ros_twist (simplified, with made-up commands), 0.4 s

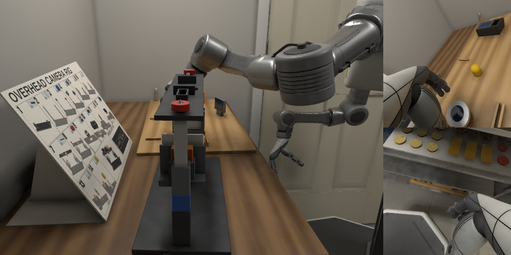R 300 -20 556, -62 1 -78, 73 36 -58, 104, tips 9 -10 133, 25 112 135, 7 113 135, -11 113 131. L 551 435 894, 0 0 -100, -100 -2 0, 72, tips 11 -7 134, 25 -95 135, 7 -95 135, -11 -44 71. Base. Camera 7 1220 1177, 51 -79 -33, -84 -54 0

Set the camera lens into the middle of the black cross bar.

right_twist: {linear: {x: 0.000, y: 0.000, z: 0.000}, angular: {x: 0.00, y: 0.00, z: 0.00}}
right_gripper: {position: 0.104}
right_thumb: {thumb_x: 0.000, thumb_y: 0.000, thumb_z: 0.000}
right_index: {index_x: 0.000, index_y: 0.000, index_z: 0.000}
right_middle: {middle_x: 0.000, middle_y: 0.000, middle_z: 0.000}
right_ring: {ring_x: 0.000, ring_y: 0.000, ring_z: 0.000}
left_twist: {linear: {x: 0.000, y: 0.001, z: -0.073}, angular: {x: 0.00, y: 0.00, z: 0.00}}
left_gripper: {position: 0.072}
left_thumb: {thumb_x: 0.000, thumb_y: 0.000, thumb_z: 0.000}
left_index: {index_x: 0.000, index_y: 0.000, index_z: 0.000}
left_middle: {middle_x: 0.000, middle_y: 0.000, middle_z: 0.000}
left_ring: {ring_x: 0.000, ring_y: 0.000, ring_z: 0.000}
cmd_vel: {linear: {x: 0.000, y: 0.000}, angular: {z: 0.000}}
